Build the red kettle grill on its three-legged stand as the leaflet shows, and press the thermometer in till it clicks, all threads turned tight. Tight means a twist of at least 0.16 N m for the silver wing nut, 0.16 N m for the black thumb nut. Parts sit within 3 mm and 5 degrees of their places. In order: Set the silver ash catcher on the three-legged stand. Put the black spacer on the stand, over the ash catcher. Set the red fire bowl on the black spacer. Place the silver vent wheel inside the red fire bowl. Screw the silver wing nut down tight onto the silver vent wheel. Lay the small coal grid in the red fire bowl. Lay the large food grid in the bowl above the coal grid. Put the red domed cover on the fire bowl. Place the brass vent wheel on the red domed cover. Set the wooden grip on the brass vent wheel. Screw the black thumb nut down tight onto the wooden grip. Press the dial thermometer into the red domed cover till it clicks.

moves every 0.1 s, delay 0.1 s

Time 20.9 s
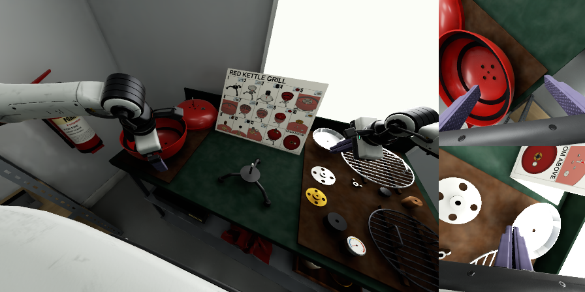C546 R611608348507588547511452587002e622547243 L446595336484592535538538416128e382532298

R466480458499493501500
R462482460499493501500
R458485463499493500500
R454486467499493500500
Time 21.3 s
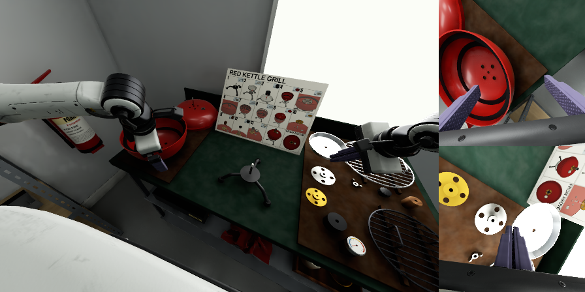C546 R595600331502588547502452588002e627544231 L446595336484592535538538416128e382532298

R450487472499493501500e501492499
R448488476500493501500
R446489481500492500500
R445490486499492500500
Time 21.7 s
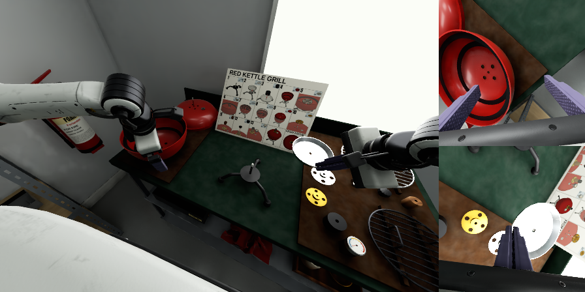C546 R573595320497588547492453588002e627541234 L446595336484592535538538416128e382532298

R444492492499493501500
R445493496500494501500
R452494501500494500500
R461496503500495500500e482495529
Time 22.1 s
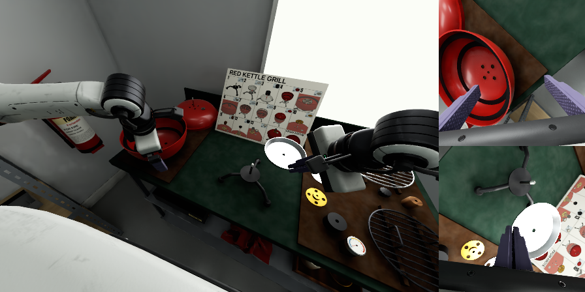C546 R549592318492589546484453587002e619540249 L446595336484592535537539416128e383532298

R472498504500496501500
R482498503
R491499502
R498499501501499500500
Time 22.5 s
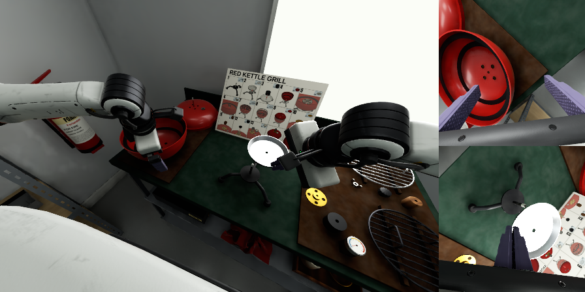C546 R540591319490589545481454587002e614539256 L446595336484592535537539416128e382532298

R500500500
hold
hold
hold
R493502495499501500500
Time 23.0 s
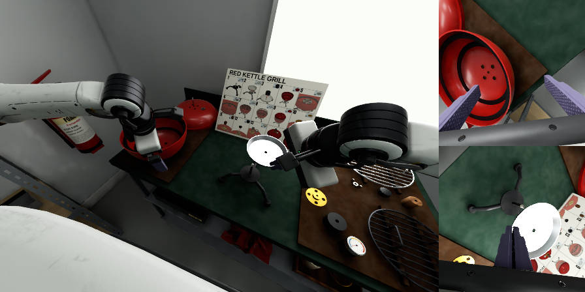C546 R540591319490588546481453586002e615539256 L446595336484592535537538416128e382532298

R485505490497501499500
R480507488496500499500
R479507488496500499500
R484506490497500499500
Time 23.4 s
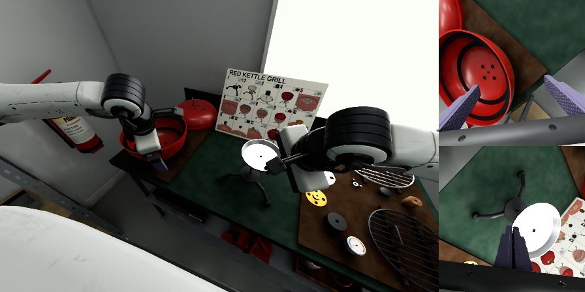C546 R535593315491590542481457588002e611540260 L446595336484592535538538416128e382532298

R490503494498500500500
R495503498
R498504500
R500505500
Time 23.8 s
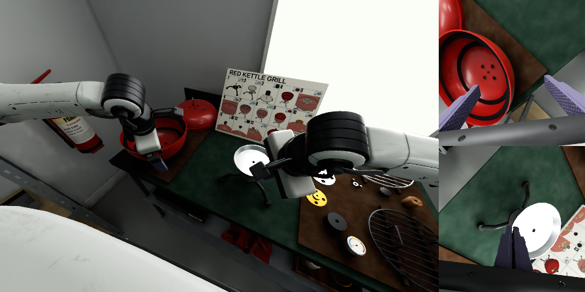C546 R530596312492592539481460590002e607540264 L446595336484592535537538416128e382532298

R500506500
R500507499
R500506500
R500503500
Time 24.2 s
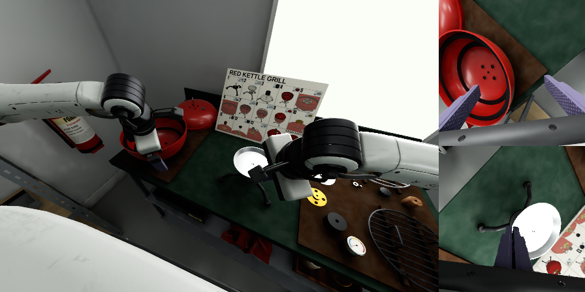C546 R530598312492592539481460590002e607542264 L446595336484592535537538416128e382532298

R500501500
hold
hold
R500509500
